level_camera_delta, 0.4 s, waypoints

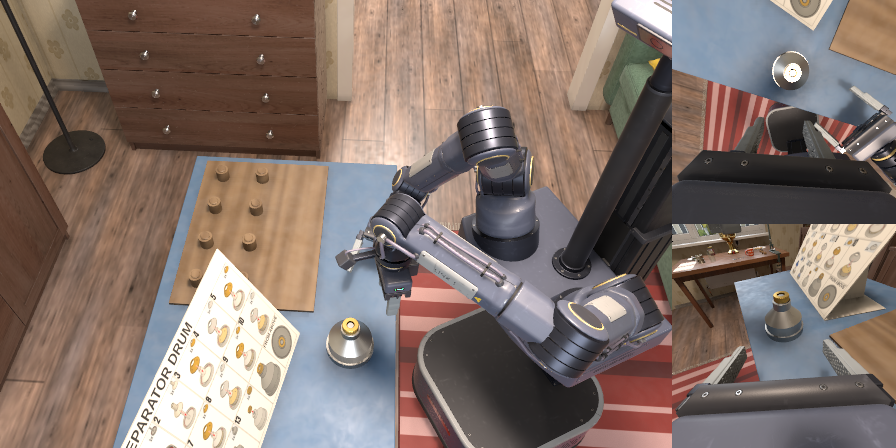R 82 1130 754, -37 42 -83, -91 0 41, 110. L 95 1000 624, 0 100 0, -16 0 99, 56. Base. Camera 1213, 0 78 62, 100 0 0

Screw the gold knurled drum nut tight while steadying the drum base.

R500499502500500500500 L500500500500500500500
